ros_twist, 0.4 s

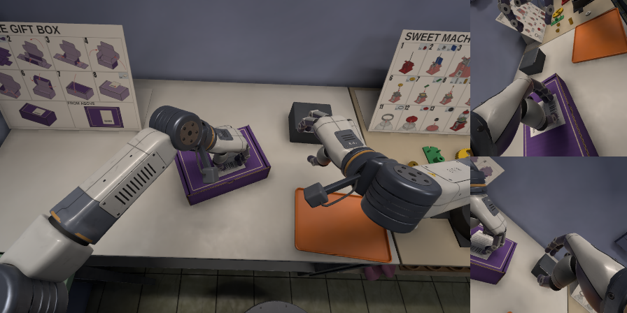R 525 -132 209, 42 -4 -91, 90 -10 42, 52, tips 15 13 124, 24 80 126, 6 80 125, -10 40 66, -21 39 59. L 585 25 98, 0 0 -100, -17 99 0, 30, tips 15 -25 124, 23 -69 125, 6 -69 126, -10 -41 66, -22 -39 59. Camera 314 118 631, 47 -18 -87, -31 -95 3

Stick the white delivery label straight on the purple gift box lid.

right_twist: {linear: {x: -0.009, y: 0.000, z: 0.003}, angular: {x: 0.00, y: 0.00, z: 0.00}}
right_gripper: {position: 0.051}
right_thumb: {thumb_x: 0.000, thumb_y: 0.000, thumb_z: 0.000}
right_index: {index_x: 0.000, index_y: 0.000, index_z: 0.000}
right_middle: {middle_x: 0.000, middle_y: 0.000, middle_z: 0.000}
right_ring: {ring_x: 0.000, ring_y: 0.000, ring_z: 0.000}
right_little: {little_x: 0.000, little_y: 0.000, little_z: 0.000}
left_twist: {linear: {x: 0.000, y: 0.000, z: 0.001}, angular: {x: 0.00, y: 0.00, z: 0.00}}
left_gripper: {position: 0.029}
left_thumb: {thumb_x: 0.000, thumb_y: 0.000, thumb_z: 0.000}
left_index: {index_x: 0.000, index_y: 0.000, index_z: 0.000}
left_middle: {middle_x: 0.000, middle_y: 0.000, middle_z: 0.000}
left_ring: {ring_x: 0.000, ring_y: 0.000, ring_z: 0.000}
left_little: {little_x: 0.000, little_y: 0.000, little_z: 0.000}
